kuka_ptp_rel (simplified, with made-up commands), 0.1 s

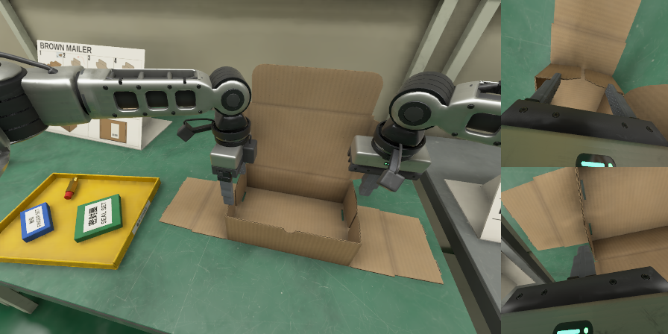R joints 95 39 -98 101 84 -81 65, 479 -152 105, 16 -1 -99, 3 100 -1, 0. L joints 92 33 -96 97 91 -85 -29, 455 119 90, 1 0 -100, 100 -4 1, 84. Torso joints 362. Base. Head 12 41. Camera 121 18 443, 74 15 -66, 20 -98 0

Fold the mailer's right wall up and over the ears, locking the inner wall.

R: PTP_REL {A1 1.91, A2 3.28, A3 -2.59, A4 1.54, A5 1.23, A6 0.82, A7 -1.45}
L: PTP_REL {A1 0.42, A2 0.08, A3 0.22, A4 0.10, A5 0.40, A6 -0.39, A7 -0.01}
L: GRIP(84.3)
SET_torso({t1 -4.2})
